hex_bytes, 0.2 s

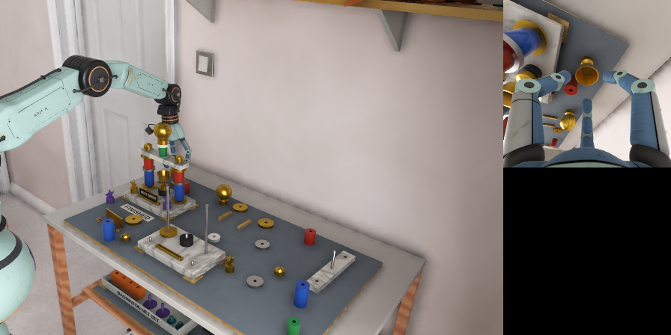R -241 647 1460, 10 99 -3, 70 -5 71, 55, tips 0 -36 146, 31 18 146, -31 18 146. Base. Camera 754, 3 41 91, 100 -6 0

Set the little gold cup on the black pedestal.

80A7EE8CB8008008009BA800800800800800800800800800800800800
